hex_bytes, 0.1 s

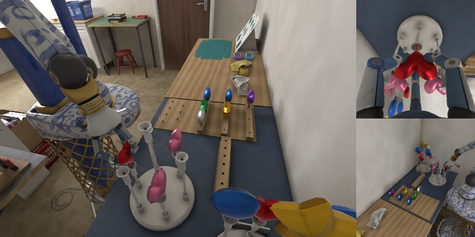R -181 395 331, 30 94 -18, 71 -9 70, 38, tips 0 -28 146, 24 14 146, -22 13 146. Base. Camera 600, -4 64 77, 100 7 0

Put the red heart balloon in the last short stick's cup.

80B7F67FA7FC7D681ED518008008008008008007F3800800800800800
